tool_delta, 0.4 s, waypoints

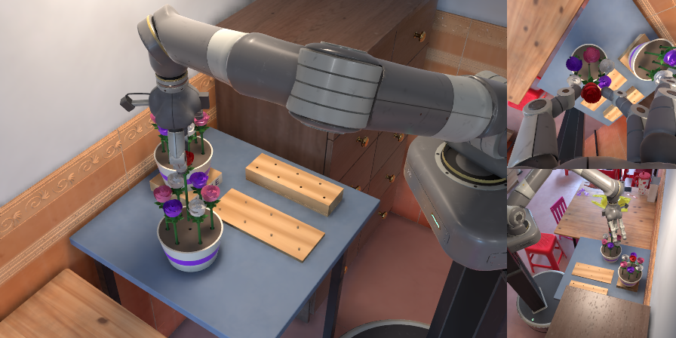R -149 739 911, 1 100 5, -3 -5 100, 34, tips 0 -30 176, 30 119 162, 0 27 178, -30 121 160. Base. Camera 1827, 0 65 76, 100 0 0

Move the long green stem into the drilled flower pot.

R502499528498500500499t500500499i500504496m500499500r500501500 B500500500
